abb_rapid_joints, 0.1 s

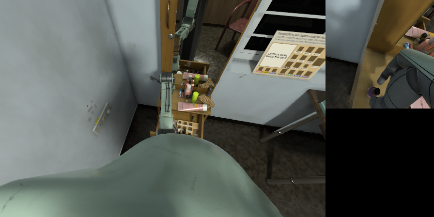R joints -13 25 80 -4 -86 32, 667 155 201, -27 20 -94, 91 -27 -32, 18, tips 19 30 148, 20 82 150, 8 52 90, -14 48 79. Torso joints 591. Base. Camera 95 17 1005, 50 13 -86, 25 -97 0
MoveAbsJ [-13.1,25.1,79.7,-4.3,-86.2,32.4], vmax, fine, tool0;
g_MoveTo 17.9;
Set_thumb [19.3,30.3,148.2];
Set_index [19.9,82.4,149.6];
Set_middle [8.2,52.2,89.6];
Set_ring [-13.7,48.4,79.3];
Set_torso [590.7];
Set_base [0.0,0.0,0.0];

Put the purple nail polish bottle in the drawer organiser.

MoveAbsJ [-19.4,28.8,74.1,-18.6,-90.0,33.6], vmax, fine, tool0;
g_MoveTo 17.4;
Set_thumb [19.3,30.4,148.2];
Set_index [19.6,82.0,149.5];
Set_middle [8.1,51.7,89.2];
Set_ring [-13.7,48.9,79.2];
